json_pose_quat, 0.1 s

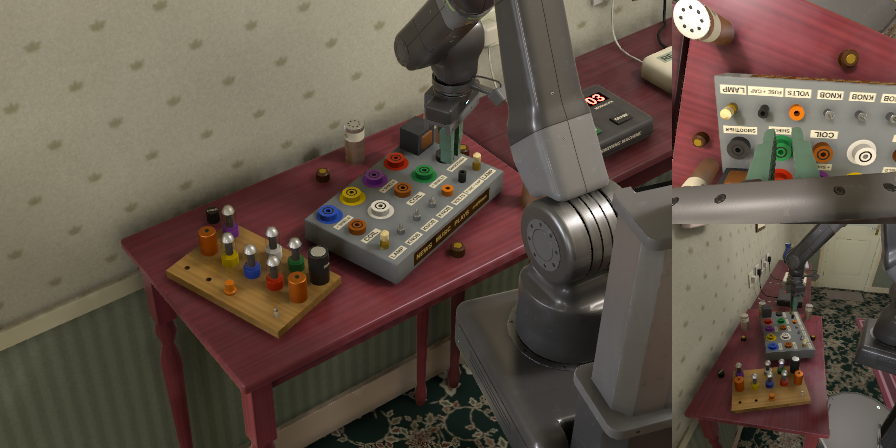R 484 14 921, 1 0 -100, -68 74 -1, 16. Camera -954 607 2025, 75 -20 -63, -28 -96 -3
{"arm": {"position": [0.484, 0.014, 0.921], "rotation": [0.003, -0.364, 0.931, -0.002], "gripper": 0.016}}

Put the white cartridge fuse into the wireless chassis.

{"arm": {"position": [0.460, 0.061, 0.921], "rotation": [0.002, -0.471, 0.882, 0.002]}}
